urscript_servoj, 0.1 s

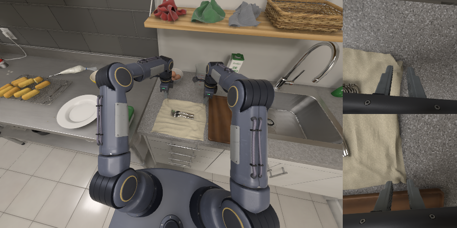R joints -24 60 -22 57 -1 70 102, 616 -89 48, 0 0 -100, 100 0 0, 25. L joints -2 54 11 61 -30 71 -70, 615 162 47, 0 -1 -100, 100 0 0, 24. Torso joints 540. Base. Head 11 54. Camera 46 15 634, 58 12 -81, 20 -98 0
servoj([-0.4163, 1.0420, -0.3850, 0.9901, -0.0160, 1.2179, 1.7755]) # right
rq_move(198) # right
servoj([-0.0326, 0.9398, 0.1834, 1.0633, -0.5193, 1.2443, -1.2289]) # left
rq_move(200) # left
set_torso([0.540])
set_base([0.000, 0.000, 0.0000])
set_head([0.1986, 0.9366])

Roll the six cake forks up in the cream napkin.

servoj([-0.4121, 1.0574, -0.3836, 1.0001, -0.0143, 1.1922, 1.7767]) # right
servoj([-0.0300, 0.9573, 0.1794, 1.0701, -0.5234, 1.2201, -1.2226]) # left
set_base([0.000, 0.000, 0.0001])
